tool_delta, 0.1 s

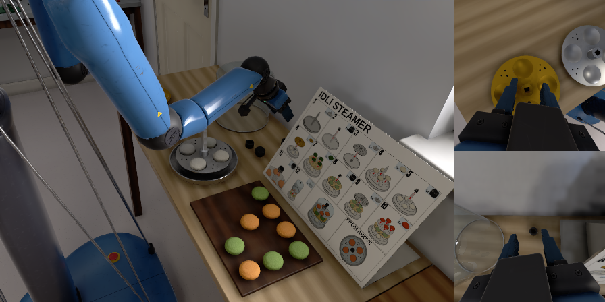R 200 605 955, 47 79 39, 63 0 -77, 46. L -258 681 1227, 49 87 -10, -21 0 -98, 46. Base. Camera 744, 3 63 78, 100 -5 0

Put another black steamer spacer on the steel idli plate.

R487503550501505499500 L500500500 B500500500
